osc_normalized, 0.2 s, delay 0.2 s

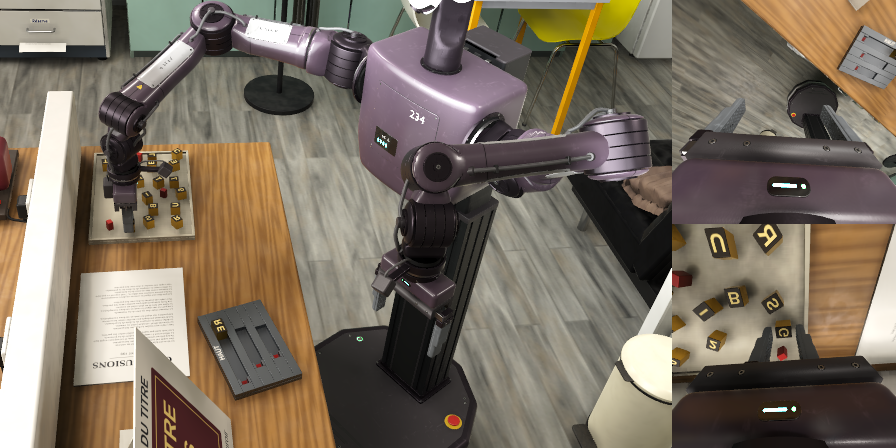R 518 -414 853, 0 0 -100, 52 85 0, 33. L 457 332 1126, 0 0 -100, 0 -100 0, 110. Base. Camera 1175 827 2029, -56 -52 -64, -74 67 10

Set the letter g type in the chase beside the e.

[0.000, 0.000, 0.000, 0.000, 0.000, 0.000, 1.00, 0.000, 0.000, 0.000, 0.000, 0.000, 0.000, -1.00, 0.000, 0.000, 0.000]
